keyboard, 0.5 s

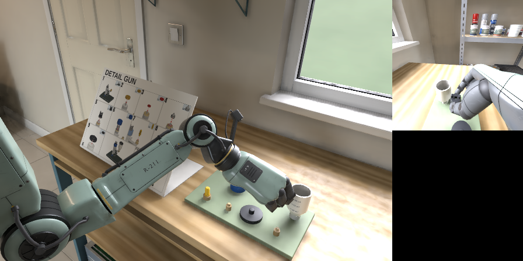R 205 468 522, 46 82 33, 66 -6 -75, 12, tips 19 34 148, 21 76 150, 8 54 76, -13 51 68. Camera 565, 1 49 87, 100 -2 0

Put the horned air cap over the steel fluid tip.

> a18 r65 w94 k3 q14 l4 x12
